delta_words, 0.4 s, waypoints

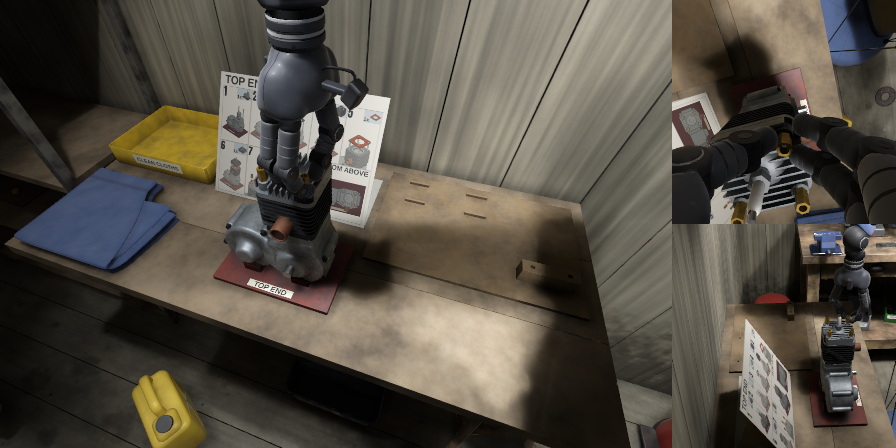R -42 303 375, 0 100 0, -62 0 -78, 11, tips 0 -17 176, 15 16 178, -15 16 178. Base. Camera 607, 0 74 68, 100 0 0

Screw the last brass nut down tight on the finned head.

R right 1 up 1 away 5 ccw 40 close 4t500500500i500493500m500498500
